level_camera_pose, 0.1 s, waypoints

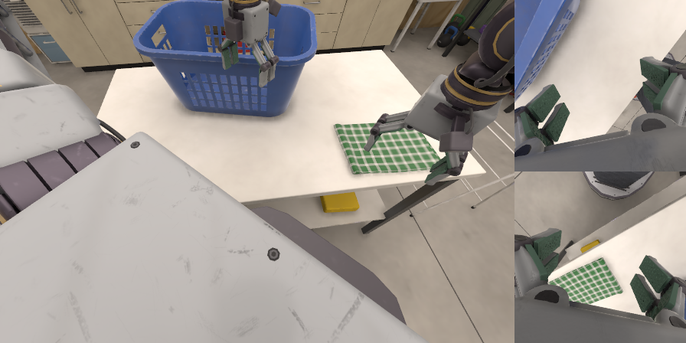R 279 323 235, 0 100 1, -76 -1 65, 106. L -24 310 495, 0 100 0, 78 0 -63, 108. Camera 592, 0 85 53, 100 0 0
R570581309500600501424499565106 L494577374500600500578500437108

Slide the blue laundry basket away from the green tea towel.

R573582311500600504430498571105 L494572374500600500579500439101
